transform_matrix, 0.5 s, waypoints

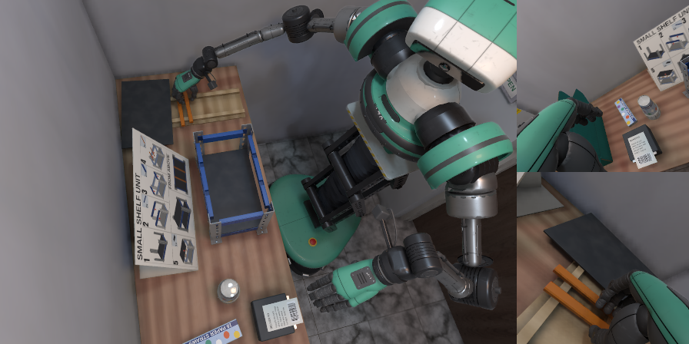R 521 -494 53, 0 1 -100, 100 -5 0, 24, tips 15 27 125, 21 66 125, 4 66 125, -12 66 122, -28 69 109. L 397 346 435, 0 0 -100, -100 0 0, 96, tips 15 12 123, 21 -106 124, 4 -106 125, -13 -107 122, -28 -104 102. Base. Camera 671 336 1228, -24 -34 -91, -93 36 10
right matrix: 0.050 0.999 -0.004 0.521 0.999 -0.050 0.010 -0.494 0.010 -0.004 -1.000 0.053; gripper: 0.024; thumb: 0.015 0.027 0.125; index: 0.021 0.066 0.125; middle: 0.004 0.066 0.125; ring: -0.012 0.066 0.122; little: -0.028 0.069 0.109
left matrix: 0.000 -1.000 0.000 0.397 -1.000 0.000 0.000 0.346 0.000 0.000 -1.000 0.435; gripper: 0.096; thumb: 0.015 0.012 0.123; index: 0.021 -0.106 0.124; middle: 0.004 -0.106 0.125; ring: -0.013 -0.107 0.122; little: -0.028 -0.104 0.102
base: 0.000 0.000 0.000

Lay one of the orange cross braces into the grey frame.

right matrix: 0.085 0.996 0.005 0.507 0.996 -0.085 0.009 -0.492 0.009 0.004 -1.000 0.039; gripper: 0.023; thumb: 0.015 0.028 0.124
left matrix: -0.001 -1.000 0.000 0.398 -1.000 0.001 0.000 0.346 0.000 0.000 -1.000 0.435
